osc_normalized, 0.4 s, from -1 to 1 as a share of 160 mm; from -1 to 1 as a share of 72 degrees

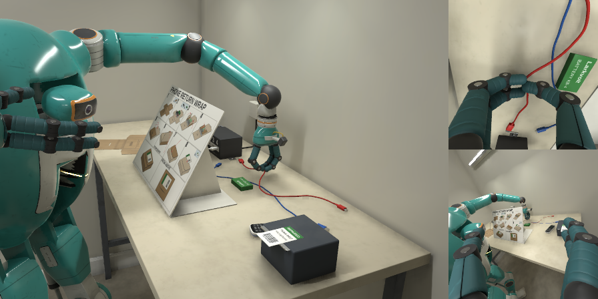R 364 -309 360, 26 96 -9, 92 -28 -27, 126, tips 0 -75 146, 12 74 147, -12 74 147. L 529 397 28, -2 -1 -100, -63 -78 2, 0, tips 0 6 130, 12 -3 131, -12 -4 131. Base. Camera 753 -762 497, -28 90 -32, 95 30 1

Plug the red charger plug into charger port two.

[0.000, 0.000, 0.000, 0.000, 0.000, 0.000, -1.00, 0.000, 0.000, 0.000, 0.000, 0.000, 0.000, 0.000, 0.000, 0.000, 0.149, -0.119, -0.097, -0.002, 0.001, 0.075, 1.00, 0.000, 0.000, 0.000, 0.000, 0.000, 0.000, 0.000, 0.000, 0.000, 0.000, 0.000, 0.000]
